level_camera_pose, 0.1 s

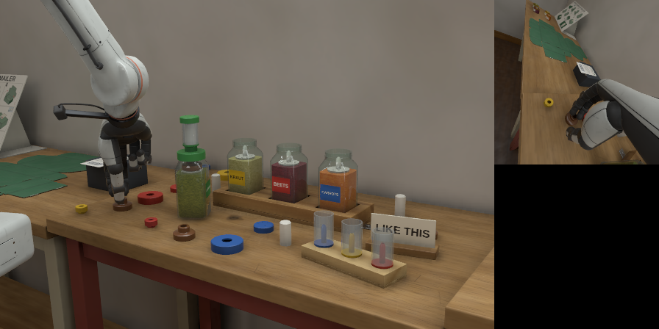R -288 343 1186, 0 100 5, -23 -5 97, 28, tips 22 41 176, 34 91 178, 9 91 178, -14 57 94, -30 55 85. Base. Camera 393, -1 24 97, 100 3 0
R428586547500600505477495597028t500500500i500500500m500500500r500500500l500500500 B500500500

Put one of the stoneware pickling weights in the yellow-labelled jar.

R428587548499600506476494597029
